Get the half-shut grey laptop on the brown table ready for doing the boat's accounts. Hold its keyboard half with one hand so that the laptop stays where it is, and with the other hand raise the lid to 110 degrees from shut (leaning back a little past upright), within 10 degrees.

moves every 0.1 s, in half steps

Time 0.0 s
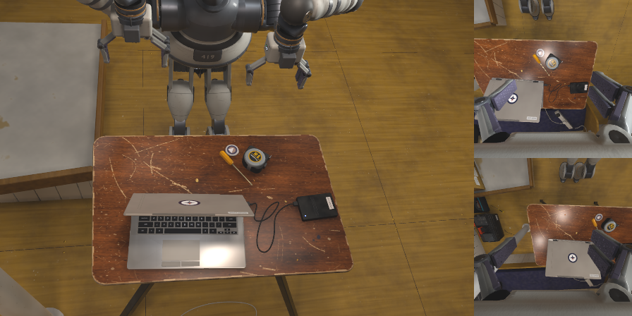C557 R464687433500600500599500512120e418661471 L549696433500600500599500512120e592661480

hold
R500500496502504496500 L502500496500494504500
R497502490505508491500 L505500487501486508500
R496504484511512487500 L505504477500476514500
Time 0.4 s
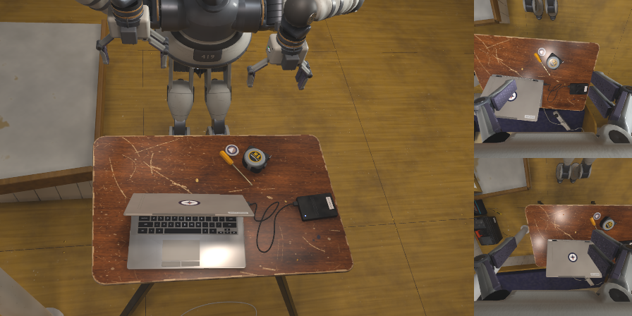C557 R463687431504600502600496508120e417662471 L549696431497600500598503518120e592661480

R496506480512516483500 L509508471500470518500
R496510480512520481500 L510510467500466520500
R494514481514520478500 L512512466500464520500
R492516479514520478500 L512516466500464520500
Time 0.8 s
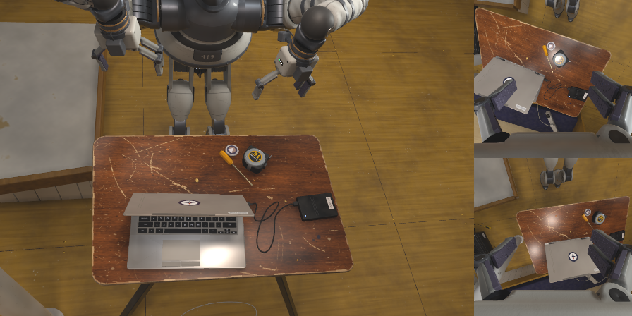C557 R462689427519598510598482494120e415665468 L551699424483599498590516541120e595664479

R494520479514518478500 L514520464500466520500
R494522479512518481500 L514522464500466520500
R494526479512520481500 L514524464500466520500e530528499
R494528479514520478500 L514528464499464522500
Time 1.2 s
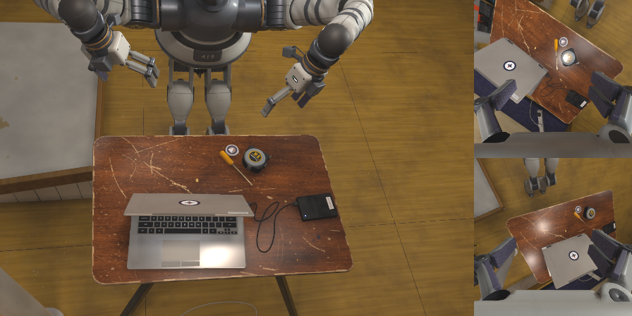C557 R461694423535592515592469478120e411670467 L554703417470595493573528562120e600668479

R494530479514520478500 L516530464498464520500
R494530479512518479500 L516532462500466520500
R494534479512518481500 L516532462500466520500
R494536479512520481500 L516536462500466520500
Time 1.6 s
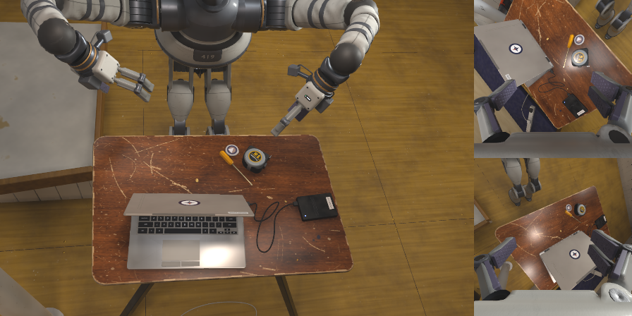C557 R460701418550585518583459463120e406677466 L557710409459590484551537578120e606674479

R494538479514520480500 L518538462500466520500
R493538477514518478500 L518538460498466520500
R493540475514520478500 L517540458498464520500
R493540475512520479500 L515540458500464520500
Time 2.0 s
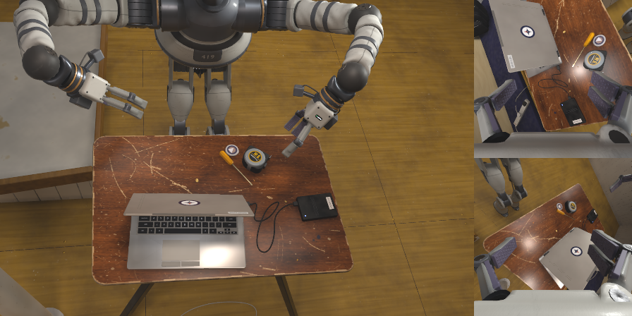C557 R458709414565574518570451447120e402684465 L561718401452583473524543587120e611679480

R493542477512520479500 L515542458500464520500
R493542475512520481500e482542498 L515542458498466520500e520532500
R495542472514520480500 L515544458498466520500
R497544470514518480500 L515544456500466520500
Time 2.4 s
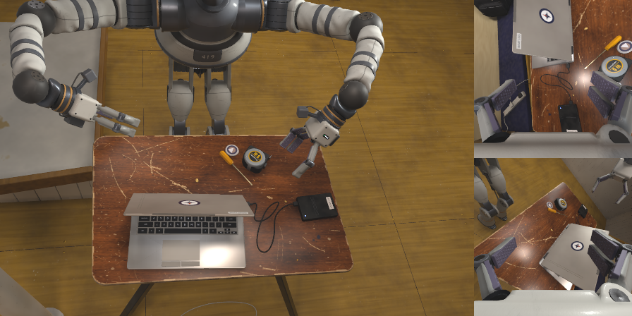C557 R457718408577562515554448434120e398692465 L564727392448576461496544590120e614685479

R497544470512518479500 L515544456500466520500
R497544470512520479500 L513544454500464520500
R495542470512520479500 L511544454498464520500
R496542468512520481500 L511542454498464520500
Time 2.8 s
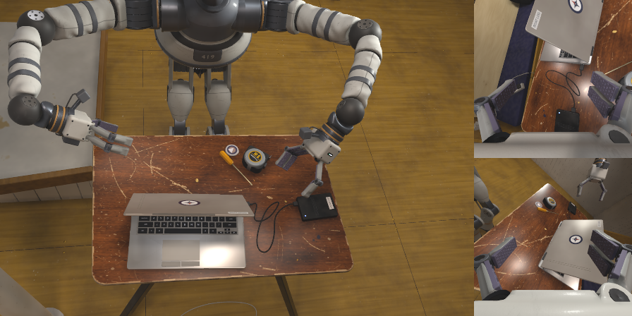C557 R456727402587548509537447423120e397699464 L566736383449569448468541585120e615689478

R498544466514520480500 L511544454500466520500
R498544464514520478500 L509542453500466520500
R498544464514520478500 L506542451500464520500
R500540462512520481500 L504540451498464520500
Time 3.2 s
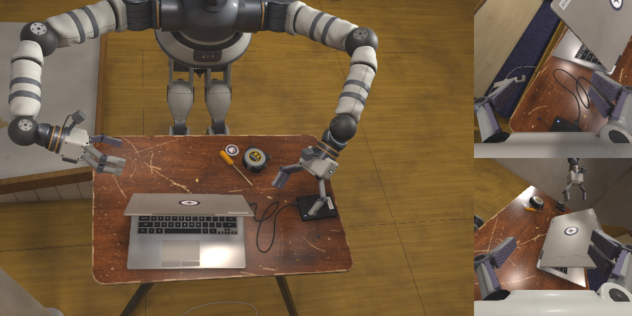C557 R456736395594534500518451414120e397705462 L568745373454562436442533574120e613693474

R500538462512520481500 L505540453498464520500
R499536460512520481500 L504538451500464518500
R501536460514520478500 L502536449500466518500
R503534455514520478500 L498534450500466520500
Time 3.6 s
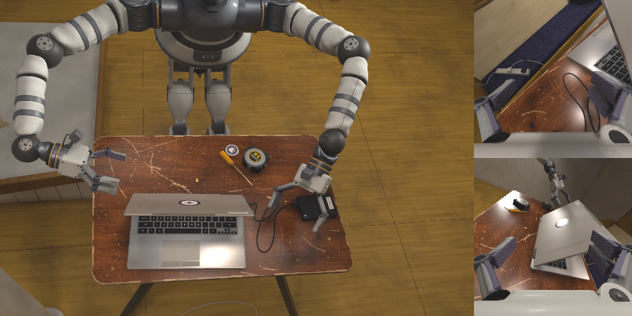C557 R456743386597521490499459409120e400712458 L569753363462556426421523557120e608696467

R503534455514520480500 L496534450500464520500
R505530453512520481500 L494530448498464520500
R504528451512520479500 L492528449498464518500
R505522457512518483500 L493524455500470516500
